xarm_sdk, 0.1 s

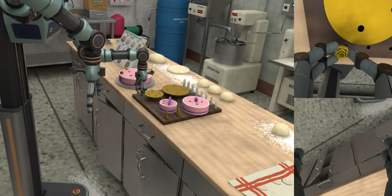R 360 -360 266, 0 0 -100, 0 100 0, 126, tips 0 -75 146, 12 74 147, -12 74 147. L 546 220 59, 0 2 -100, 47 -88 -1, 13, tips 0 16 145, 12 -15 146, -12 -15 146. Base. Camera 534 -1328 727, 3 91 -41, 100 -1 6
right.set_servo_cartesian([359.8, -360.2, 266.2, 179.9, -0.1, 180.0])
right.set_gripper_position(850)
right.move_thumb(0.0, -74.9, 145.6)
right.move_index(11.5, 73.6, 146.7)
right.move_middle(-11.5, 73.6, 146.7)
left.set_servo_cartesian([545.7, 219.6, 59.3, -179.2, -0.6, 27.9])
left.set_gripper_position(91)
left.move_thumb(0.0, 15.8, 144.6)
left.move_index(11.5, -14.8, 146.3)
left.move_middle(-11.5, -14.7, 146.5)
base.move(0.0, 0.0, 0.0)

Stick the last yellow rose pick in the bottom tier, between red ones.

right.set_servo_cartesian([359.4, -359.9, 266.4, 180.0, -0.1, 180.0])
left.set_servo_cartesian([533.3, 251.0, 83.6, -179.2, -0.4, 27.9])
left.set_gripper_position(0)
left.move_thumb(0.0, -3.1, 135.6)
left.move_index(11.5, 1.2, 140.2)
left.move_middle(-11.5, 1.2, 140.4)
